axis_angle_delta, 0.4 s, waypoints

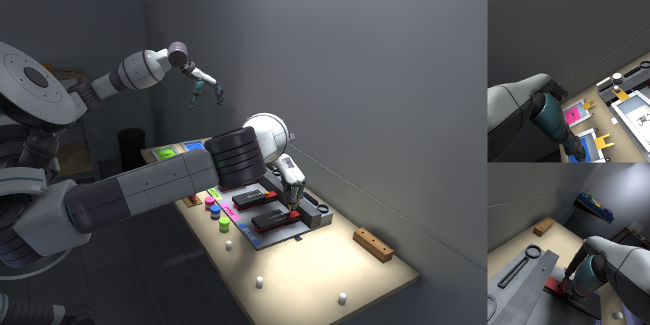R 850 -185 956, 1 -6 -100, -2 -100 6, 2, tips 22 41 153, 25 72 155, 9 56 78. L 824 434 1123, 0 0 -100, -100 0 0, 119, tips 22 14 152, 30 -130 154, 6 -130 154. Base. Camera 189 -933 1616, 47 75 -46, 86 -51 4

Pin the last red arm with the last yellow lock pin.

right position: 0.0 0.1 -0.2; rotation: -0.97 -0.21 0.09 0.4; gripper: 0.0; thumb: 0.2 0.9 -0.2; index: 0.1 -0.9 -0.3; middle: 0.0 0.0 0.0
left position: 0.0 0.0 0.0
base: 0.0 0.0 0.0
